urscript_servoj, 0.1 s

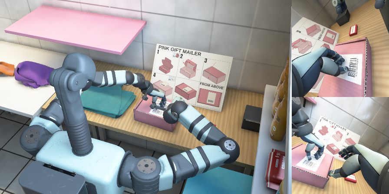R joints 87 54 107 127 69 46 -10, 539 -156 980, 41 36 -84, 91 -28 32, 59, tips 12 4 105, 18 75 106, 4 75 105, -11 76 102. L joints 110 -1 43 61 14 -27 -46, 612 -69 893, -11 -9 -99, -66 75 1, 17, tips 13 -25 105, 17 -54 105, 3 -54 105, -11 -54 102. Torso joints 669. Base. Camera -437 -436 1920, 70 29 -65, 36 -93 -3
servoj([1.5140, 0.9411, 1.8752, 2.2119, 1.2073, 0.8098, -0.1660]) # right
rq_move(70) # right
set_thumb([0.012, 0.004, 0.105]) # right
set_index([0.018, 0.075, 0.106]) # right
set_middle([0.004, 0.075, 0.105]) # right
set_ring([-0.011, 0.076, 0.102]) # right
servoj([1.9269, -0.0254, 0.7585, 1.0569, 0.2368, -0.4671, -0.7969]) # left
rq_move(202) # left
set_thumb([0.013, -0.025, 0.105]) # left
set_index([0.017, -0.054, 0.105]) # left
set_middle([0.003, -0.054, 0.105]) # left
set_ring([-0.011, -0.054, 0.102]) # left
set_torso([0.669])
set_base([0.000, 0.000, 0.0000])

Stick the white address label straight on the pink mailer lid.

servoj([1.5072, 0.9383, 1.8705, 2.2119, 1.1999, 0.8198, -0.1692]) # right
rq_move(66) # right
set_thumb([0.012, 0.003, 0.105]) # right
set_index([0.018, 0.075, 0.105]) # right
set_middle([0.004, 0.076, 0.105]) # right
servoj([1.9431, 0.0515, 0.8101, 1.2124, 0.2447, -0.3372, -0.8230]) # left
rq_move(200) # left
set_index([0.017, -0.055, 0.105]) # left
set_middle([0.003, -0.055, 0.106]) # left
set_ring([-0.011, -0.055, 0.102]) # left
set_torso([0.672])
set_base([0.000, 0.000, -0.0001])
